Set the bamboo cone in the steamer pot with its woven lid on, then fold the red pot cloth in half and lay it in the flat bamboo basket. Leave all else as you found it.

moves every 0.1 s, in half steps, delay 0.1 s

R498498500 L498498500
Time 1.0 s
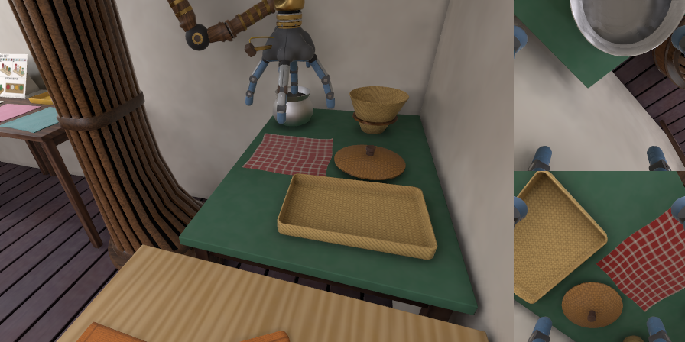C533 R519569440500600500524500597195t500390679i609500679m500609679r391500679e428470396 L529583614500600500476500403195t500610679i610500679m500390679r390500679e431547601

R498498500 B502499498
B506497492
B511495485
B517492478
B522488470
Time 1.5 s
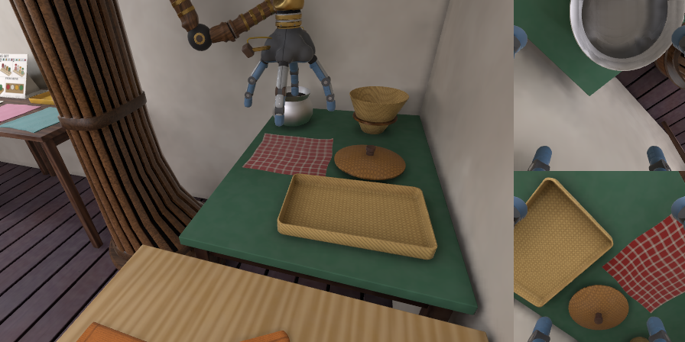C533 R518569433500600500527500596195t500390679i609500679m500609679r391500679e427470393 L534583606500600500473500404195t500610679i610500679m500390679r390500679e435546597

B527486464
L497498496 B531484458
B534481453
B537480449
B539479446
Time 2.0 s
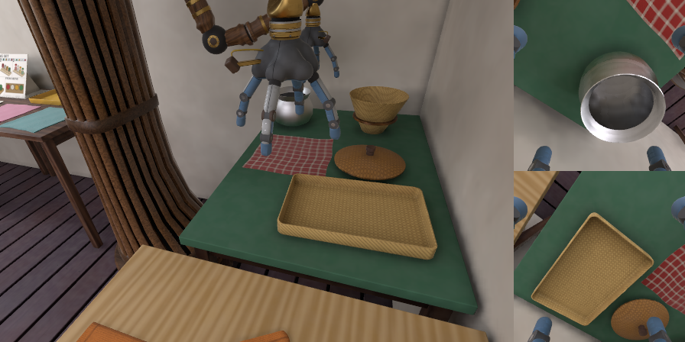C533 R511569391500600500544500590195t500390679i609500679m500609679r391500679e413470367 L558584559500600500456500410195t500610679i610500679m500390679r390500679e459546566

B541477443
B542477442
B542477442
B542477443
B540478445
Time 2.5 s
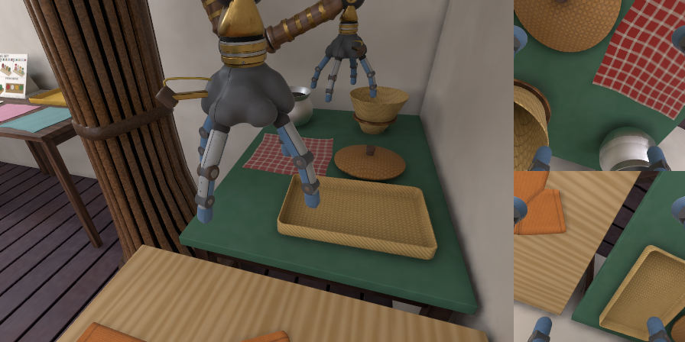C533 R493569347500600500561500579195t500390679i609500679m500609679r391500679e395470345 L573584502499600500439500421195t500610679i610500679m500390679r390500679e476547533

B538480447
B535481451
B532483456
B528485462
B524488468
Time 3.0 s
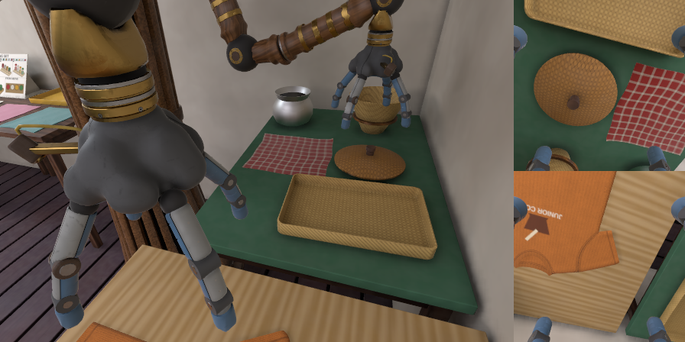C533 R467569306500600500576500565195t500390679i609500679m500609679r391500679e367470323 L576583442500600501424500434195t500610679i610500679m500390679r390500679e488547488

B519491474
B513493481
B508496489
hold
hold
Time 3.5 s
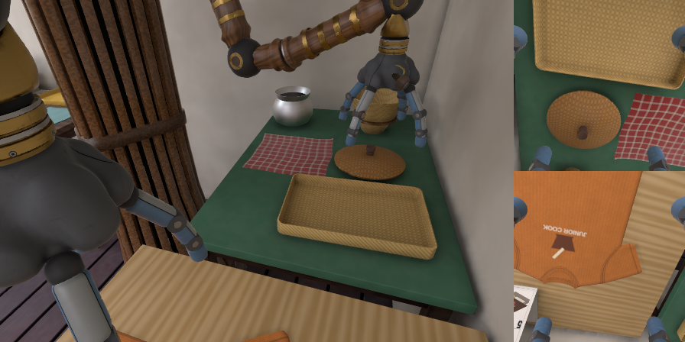C533 R458569295500600500579500561195t500390679i609500679m500609679r391500679e359470318 L575583424500600501421500439195t500610679i610500679m500390679r390500679e490547476

hold
hold
hold
hold
hold
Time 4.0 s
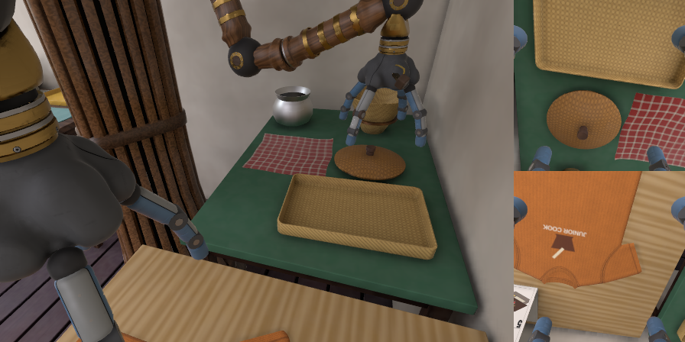C533 R458569296500600500579500561195t500390679i609500679m500609679r391500679e360470318 L575584425500600500421500439195t500610679i610500679m500390679r390500679e490547476

hold
hold
hold
Lt500501500i501500500m500499500r499500500
Lt500506497i506500497m500494497r494500497
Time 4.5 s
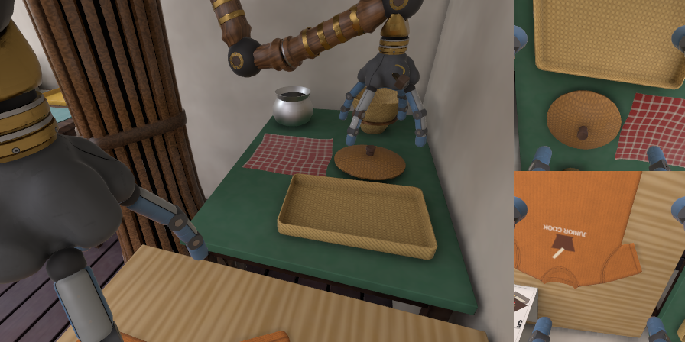C533 R458569296500600500579500561195t500390679i609500679m500609679r391500679e359470318 L575583425500600500421500439195t500610679i610500679m500390679r390500679e490547476

Lt500517490i516500491m500484491r484500491
Lt500522484i523500486m500477486r477500486
Lt500520484i523500486m500477486r477500486
Lt500512489i515500490m500485490r485500490
hold
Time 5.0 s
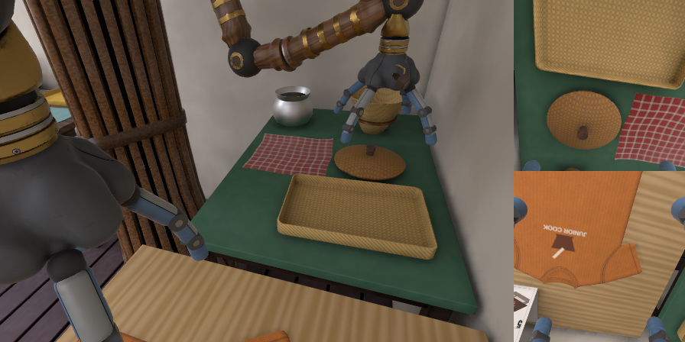C533 R458569296500600500579500561195t500390679i609500679m500609679r391500679e360470318 L575583425500600500421500439195t500635661i636500664m500364664r364500664e490547476

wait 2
Ri501500500r499500500
Ri508500497r492500497
Ri521500490r479500490
Ri524500487r476500487
Ri522500487r478500487
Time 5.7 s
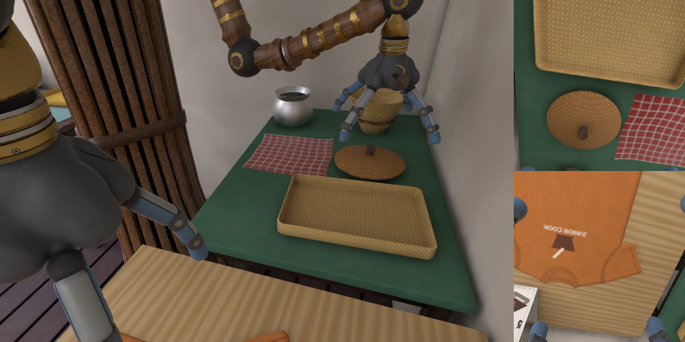C533 R458569296500600500579500561195t500390679i622500674m500609679r378500674e360470318 L575583425500600500421500439195t500637659i638500662m500362662r362500662e490547476

Ri516500489r484500489
Ri512500491r488500491
Ri508500493r492500493
Ri504500496r496500496
L501498506
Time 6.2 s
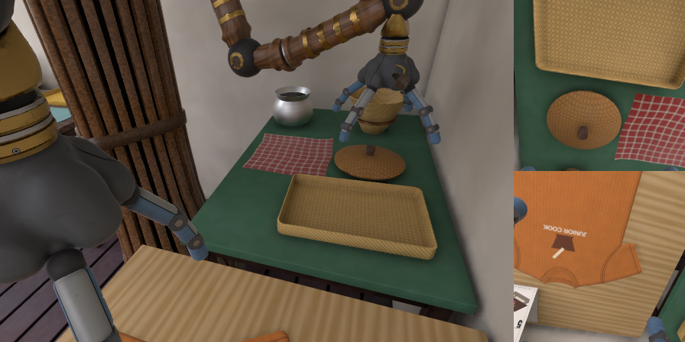C533 R458569296500600500579500561195t500390679i645500658m500609679r355500658e360470318 L575583425500600500421500439195t500637659i638500662m500362662r362500662e490547476

L505500515
L510502533500502500500
L520502559
L530504582500504500500
L534506594500504500500
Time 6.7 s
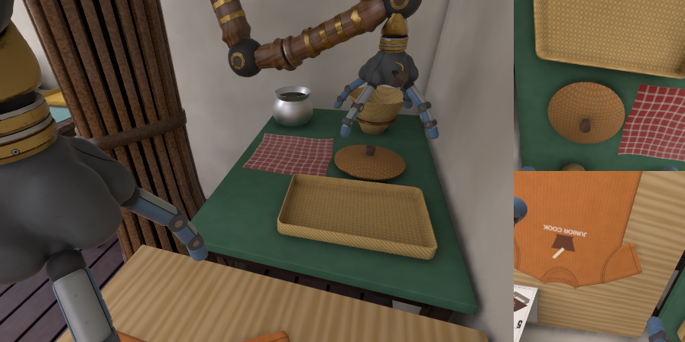C533 R458569296500600500579500561195t500390679i646500657m500609679r354500657e359470318 L579584437500600500419500441195t500637659i638500662m500362662r362500662e490547479

L535506599500504500500
L536506601500504500500
L535504599500504500500
L535504599502504500500
L535504599502504500500
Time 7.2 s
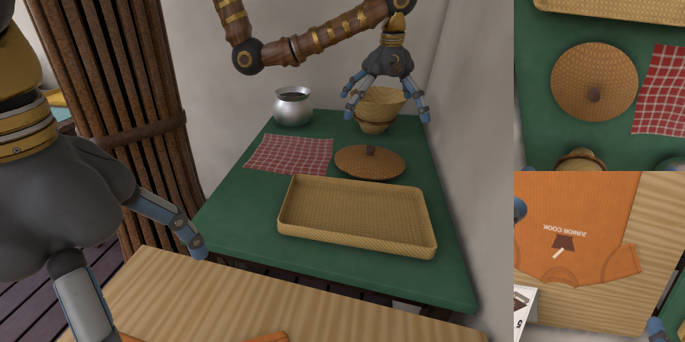C533 R458569296500600500579500561195t500390679i646500657m500609679r354500657e360470318 L588586461499600499417499444195t500637659i638500662m500362662r362500662e492548484

L535506599502504500500
L535506599502504498500
L535504599500504498500
L535504599500504498500
L535504599502504500500
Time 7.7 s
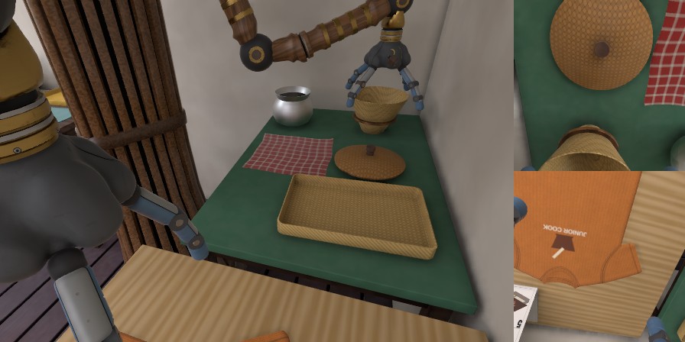C533 R458569296500600500579500561195t500390679i646500657m500609679r354500657e360470318 L600588491499600499414499449195t500637659i638500662m500362662r362500662e500546491

L535504599502504500500
L535504597502504498500
L535504599502504498500
L535504599
L535502599502502498500
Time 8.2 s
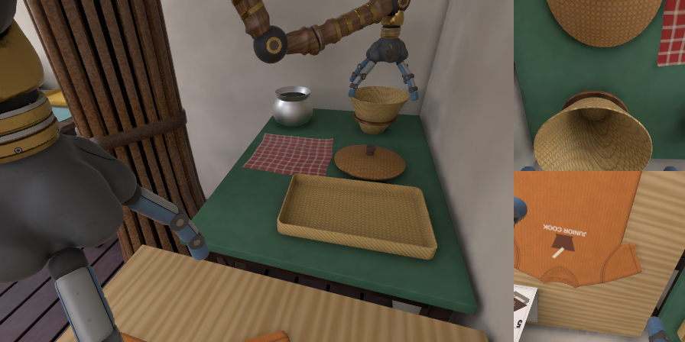C533 R458569296500600500579500561195t500390679i646500657m500609679r354500657e360470318 L609590516499600499412499452195t500637659i638500662m500362662r362500662e508542496

L535502599502504498500
L533504596502504498500
L532504590502504498500
L527502576502504498500
L517498554
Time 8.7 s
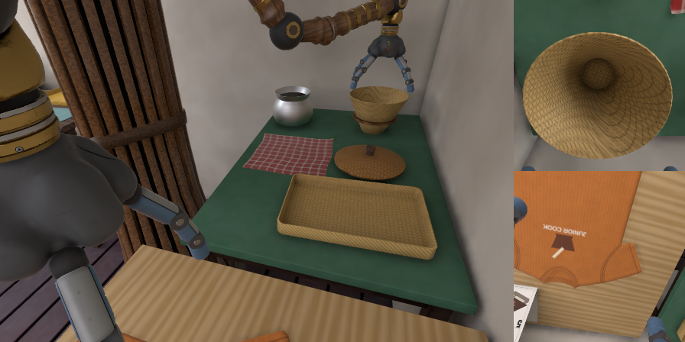C533 R458569296500600500579500561195t500390679i646500657m500609679r354500657e360470318 L619591543499600499410499456195t500637659i638500662m500362662r362500662e521534505

L509498531
L502496512
L498496502502500500500
hold
hold
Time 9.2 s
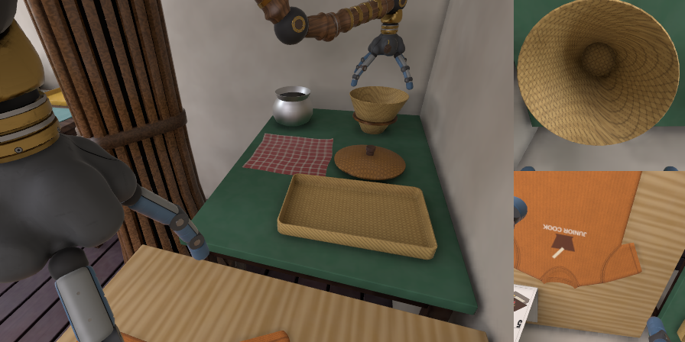C533 R458569296500600500579500561195t500390679i646500657m500609679r354500657e360470318 L621591549500600500410500456195t500637659i638500662m500362662r362500662e525531509

hold
hold
L494496499
hold
hold
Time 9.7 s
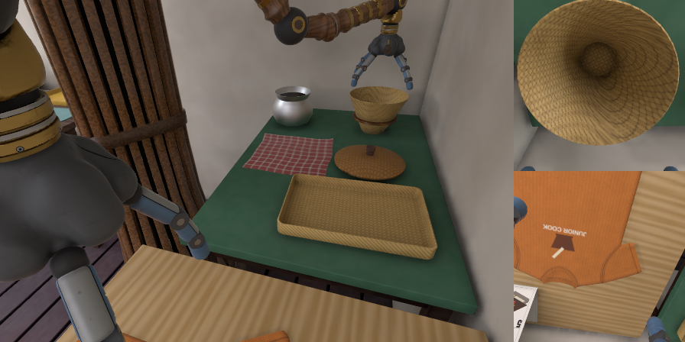C533 R458569296500600500579500561195t500390679i646500657m500609679r354500657e360470318 L621591549500600500410500456195t500637659i638500662m500362662r362500662e525531509

hold
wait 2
Le508496488
Le514492473
L498496500e517490467
Le518488464
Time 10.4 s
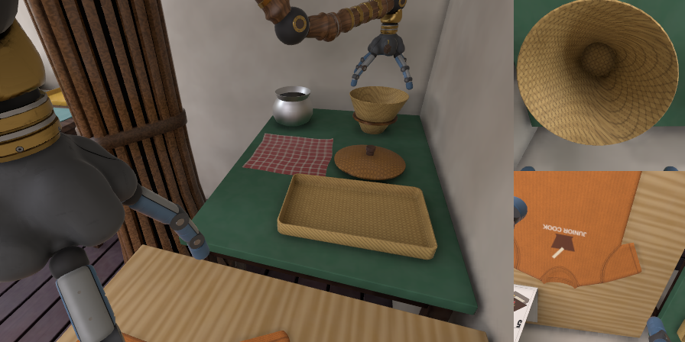C533 R458569296500600500579500561195t500390679i646500657m500609679r354500657e360470318 L621591549500600500410500456195t500637659i638500662m500362662r362500662e527530504

Le518486464
Le518484464
Le518482464
Le520480464
Le520480464
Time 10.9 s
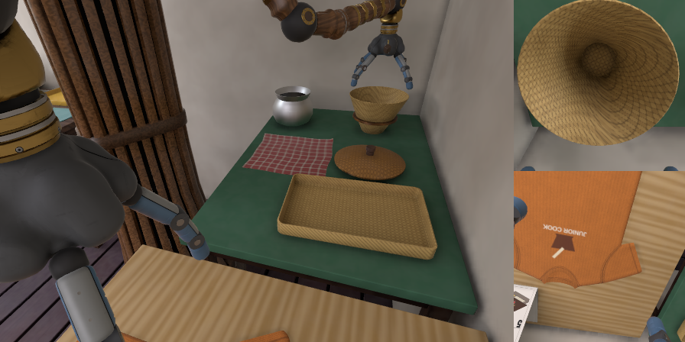C533 R458569296500600500579500561195t500390679i646500657m500609679r354500657e360470318 L621591549500600500410500456195t500637659i638500662m500362662r362500662e531527497

Le522478464
Le522474464
Le524472465
L496496501e525470467
Le525468467
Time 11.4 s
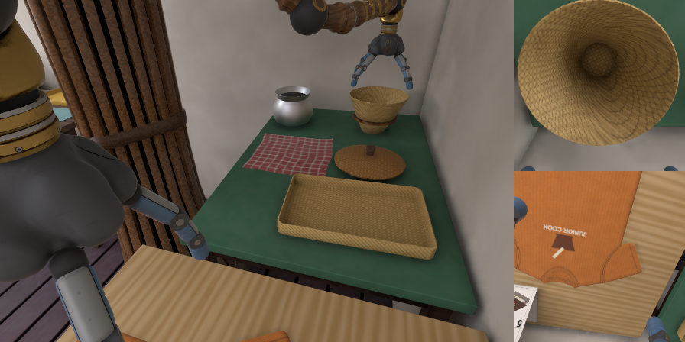C533 R458569296500600500579500561195t500390679i646500657m500609679r354500657e360470318 L621591549500600499410500456195t500637659i638500662m500362662r362500662e538520486

Le525466467
Le527464469
Le527460471
Le528458475
Le527456477
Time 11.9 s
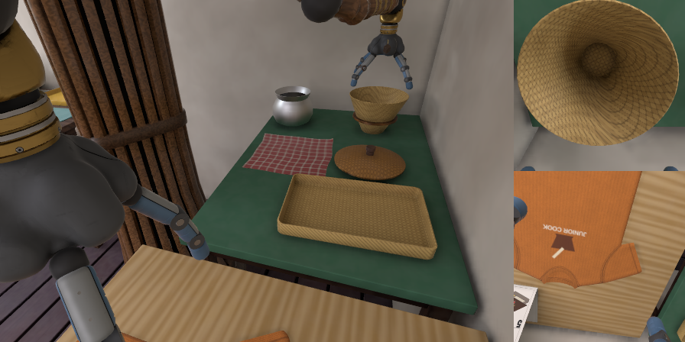C533 R458569296500600500579500561195t500390679i646500657m500609679r354500657e360470318 L621591549500600500410500456195t500637659i638500662m500362662r362500662e545509478

Le527456479
Le527454481
Le528452485
Le524456488
hold
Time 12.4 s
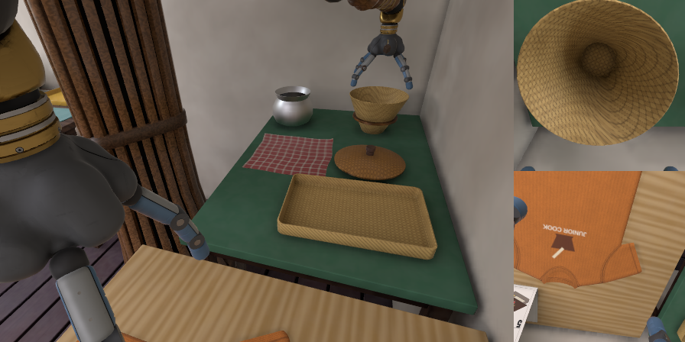C533 R458569296500600500579500561195t500390679i646500657m500609679r354500657e360470318 L621591549500600500410500456195t500637659i638500662m500362662r362500662e552497474

L496498499
hold
hold
hold
L498508502
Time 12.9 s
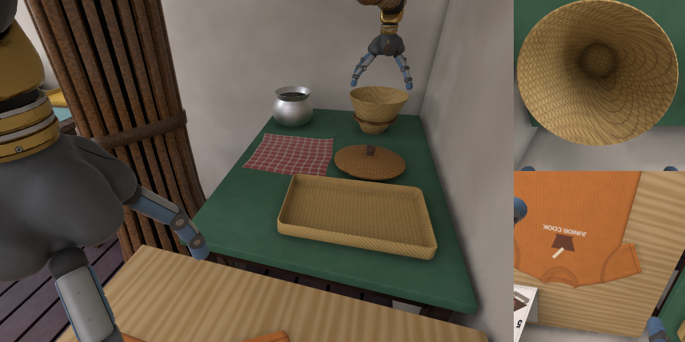C533 R458569296500600500579500561195t500390679i646500657m500609679r354500657e359470318 L621591548500600500410500456195t500637659i638500662m500362662r362500662e552497474

L498520502
L499532504
L501540504e497510519
L498542502e497510519
L498538500e494514515
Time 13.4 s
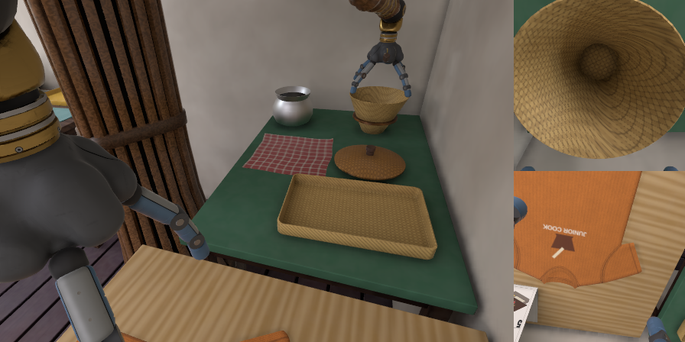C533 R458569296500600500579500561195t500390679i646500657m500609679r354500657e360470318 L621601549499600500410499456195t500637659i638500662m500362662r362500662e552499479

L496538501e494516513
L496534501
L496528501
L496522501
L496512501
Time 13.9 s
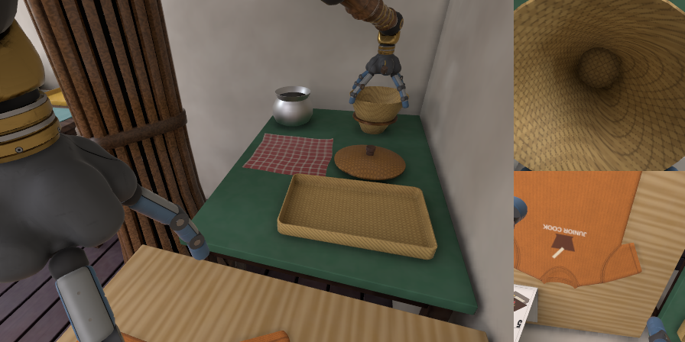C533 R458569296500600500579500561195t500390679i646500657m500609679r354500657e359470318 L621610549499600500410500456195t500637659i638500662m500362662r362500662e550503482

hold
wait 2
Lt500493506i493500503m500507503r507500503
Lt500487511i487500507m500513507r513500507
Lt500488510i487500507m500513507r513500507
Lt500490508i488500508m500512508r512500508
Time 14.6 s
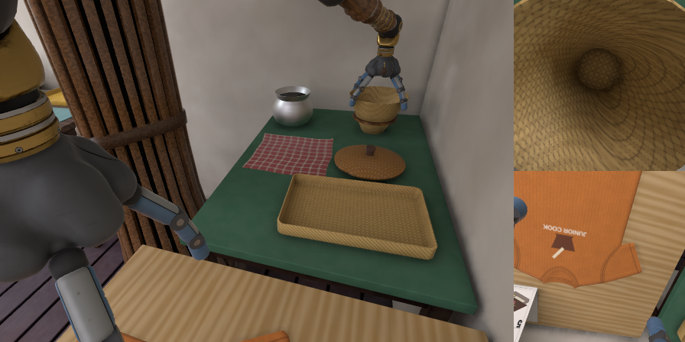C533 R458569296500600500579500561195t500390679i646500657m500609679r354500657e359470318 L621611549500600500410500456195t500631664i632500665m500368665r368500665e550504483

Lt500490507i503500498m500501501r511500508
Lt500501499i496500502m500504502r503500502
Lt500498499i490500504m500509504r508500503
Lt500496500i483500508m500515507r512501504
Lt500495502i485499507m500513506r511500504
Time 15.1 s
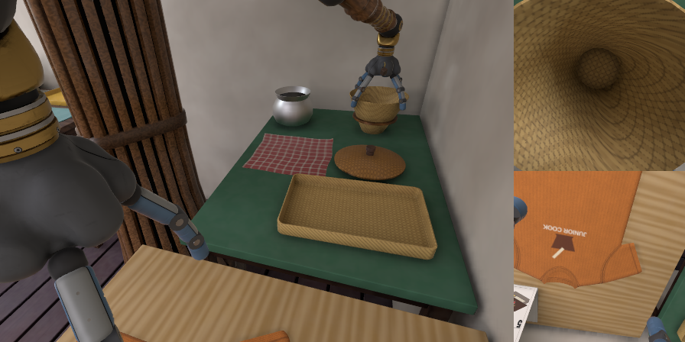C533 R458569296500600500579500561195t500390679i646500657m500609679r354500657e360470318 L621611549500600500410500456195t500624669i627500667m500374668r375500669e550503483

hold
Lt500496502i487499506
Lm501510504
hold
L496492501
L496482501
L498462498
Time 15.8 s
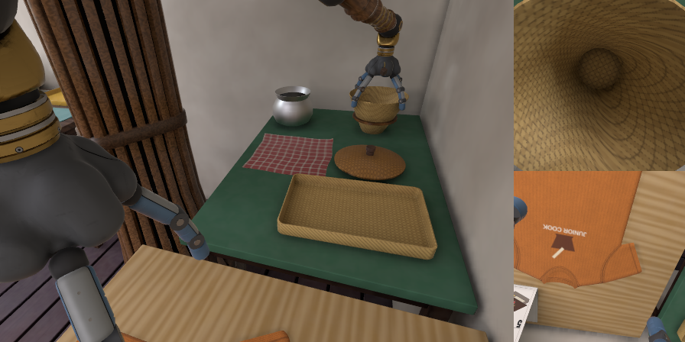C533 R458569296500600500579500561195t500390679i646500657m500609679r354500657e359470318 L621610549500600500410500456195t500623669i626501668m500376669r376501669e550503482

L498438498
L498420498e513468469
L496412501e515462471
L494408501e514464473
L489408506e512466474
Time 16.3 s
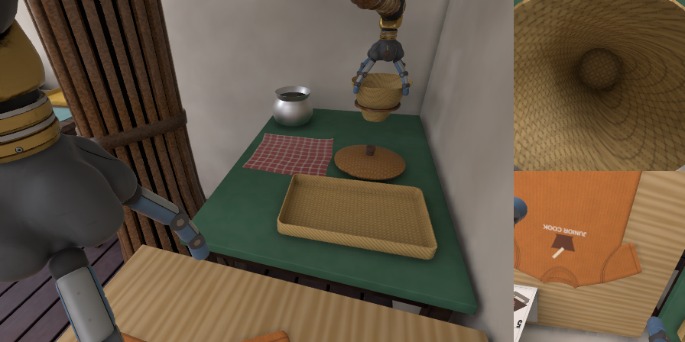C533 R458569296500600500579500561195t500390679i646500657m500609679r354500657e359470318 L621591549501600500410501456195t500623669i626501668m500376669r376501669e553495473

L477412510e508470474
L460418517e504476475
L445430522e500484478
L439446525e499492482
L445464522e498496488
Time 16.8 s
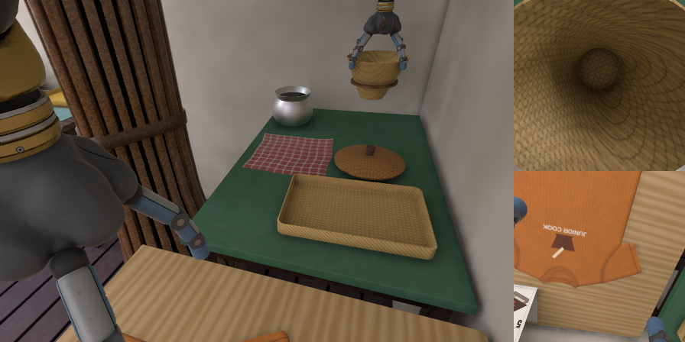C533 R458569296500600500579500561195t500390679i646500657m500609679r354500657e359470318 L612570553501600500410501456195t500624669i626501668m500376669r376501669e554490466

L460480515
L477490510t500495502m502508504
hold
hold
L496496501
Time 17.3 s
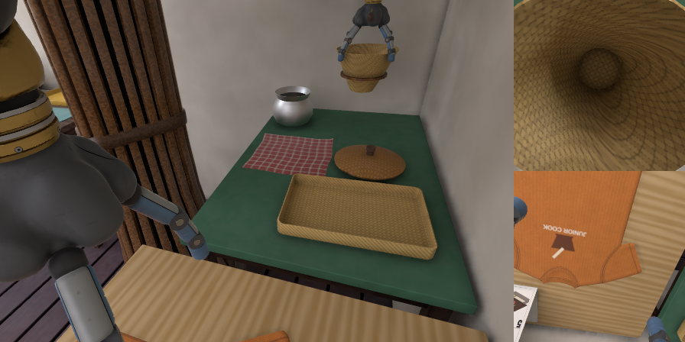C533 R458569296500600500579500561195t500390679i646500657m500609679r354500657e360470318 L605566556500600500410500456195t500623669i626501668m500376669r376501669e553490466

hold
L490496502
L481496505
L460498515
L438498527
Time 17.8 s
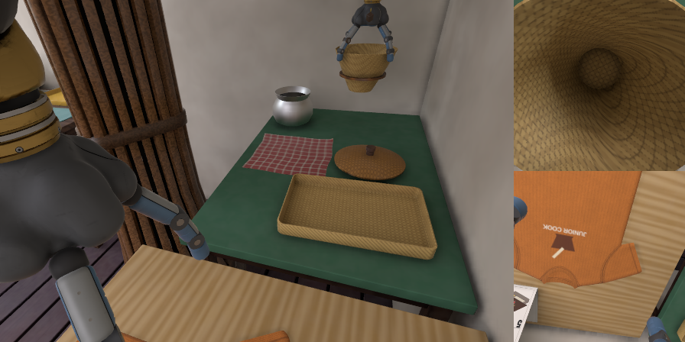C533 R458569296500600500579500561195t500390679i646500657m500609679r354500657e359470318 L603566556500600500410500456195t500623669i626501668m500376669r376500669e553490466

L419498534e491516497
L409496536e492516499
L403496537e490520504
L401498539e489522508
L403498539e490524514
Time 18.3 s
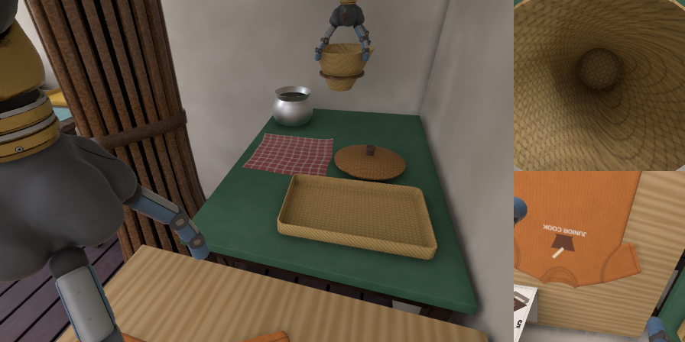C533 R458569296500600500579500561195t500390679i646500657m500609679r354500657e360470318 L579566566501600500410501457195t500623669i626501668m500376669r376500669e550497467

L403498539e493522517
L403498539e494522521
L403498539e492524526
L403498539e493524530
L403498537e493524532
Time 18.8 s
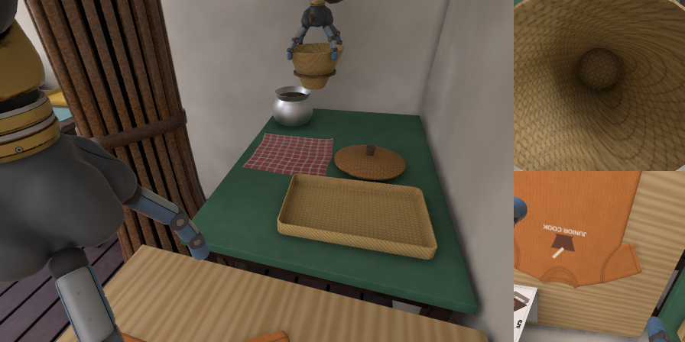C533 R458569296500600500579500561195t500390679i646500657m500609679r354500657e360470318 L553566576501600500410501457195t500623669i626501668m500376669r376500669e548503475

L414508533t501495503i487498506r508500504e489526530
L437526525e486526523
L460544517e483524509
L481554507e484520499
L494552501e485516493
